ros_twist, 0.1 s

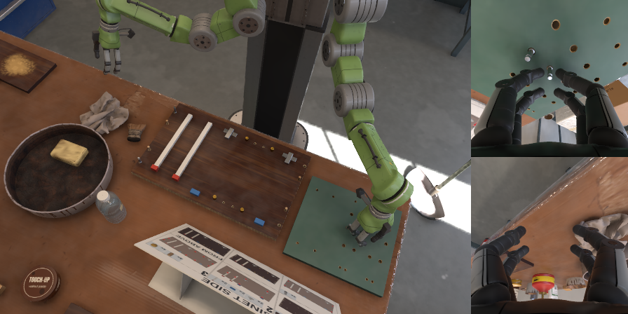R 216 -594 95, 24 -24 -94, 68 73 -1, 72, tips 18 -44 146, 18 44 146, -18 44 146, -18 -44 146. L 554 415 43, 13 11 -99, -62 79 0, 16, tips 18 16 146, 18 -16 147, -18 -16 146, -18 16 146. Base. Camera 983 112 1064, -48 -12 -87, -30 95 3

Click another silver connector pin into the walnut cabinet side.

right_twist: {linear: {x: 0.000, y: 0.000, z: 0.000}, angular: {x: 0.00, y: 0.00, z: 0.00}}
right_gripper: {position: 0.073}
right_thumb: {thumb_x: 0.000, thumb_y: 0.000, thumb_z: 0.000}
right_index: {index_x: 0.000, index_y: 0.000, index_z: 0.000}
right_middle: {middle_x: 0.000, middle_y: 0.000, middle_z: 0.000}
right_ring: {ring_x: 0.000, ring_y: 0.000, ring_z: 0.000}
left_twist: {linear: {x: 0.000, y: 0.000, z: 0.000}, angular: {x: 0.00, y: 0.00, z: 0.00}}
left_gripper: {position: 0.011}
left_thumb: {thumb_x: 0.000, thumb_y: -0.023, thumb_z: 0.000}
left_index: {index_x: 0.000, index_y: 0.025, index_z: 0.000}
left_middle: {middle_x: 0.000, middle_y: 0.032, middle_z: -0.001}
left_ring: {ring_x: 0.000, ring_y: -0.028, ring_z: -0.002}
cmd_vel: {linear: {x: 0.000, y: 0.000}, angular: {z: 0.00}}
